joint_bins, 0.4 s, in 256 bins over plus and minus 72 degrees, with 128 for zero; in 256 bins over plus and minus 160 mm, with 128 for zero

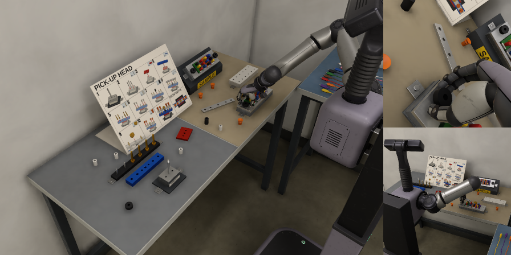R joints 124 46 32 116 53 33 -103, 501 -144 895, -2 -1 -100, 97 23 -2, 25, tips 13 21 104, 20 58 105, 5 59 105, -8 34 55. Torso joints 785. Base. Camera -160 941 1833, 51 -56 -65, -74 -67 0

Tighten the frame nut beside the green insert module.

123 134 137 131 117 144 143 62 128 128 128 128 122 128 128 129 128 128 128 128 128 128 128 128
